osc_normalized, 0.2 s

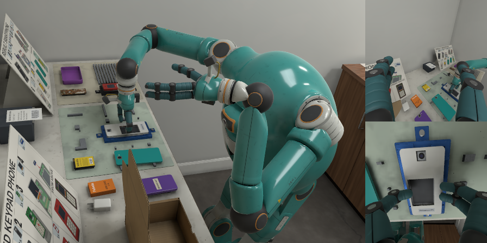R 420 -287 30, 0 0 -100, -18 -98 0, 48, tips 0 -33 129, 12 32 130, -12 32 131. L 460 61 402, 63 -78 -7, -78 -63 1, 126, tips 0 75 145, 12 -74 147, -12 -74 147. Base. Camera 876 842 846, -44 -72 -54, -88 47 10

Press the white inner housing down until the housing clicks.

[0.002, 0.032, -0.031, 0.003, 0.006, 0.007, 0.23, 0.000, 0.000, 0.000, 0.000, 0.000, 0.000, 0.000, 0.000, 0.000, 0.000, 0.000, 0.000, 0.000, 0.000, 0.000, -1.00, 0.000, 0.000, 0.000, 0.000, 0.000, 0.000, 0.000, 0.000, 0.000, 0.000, 0.000, 0.000]
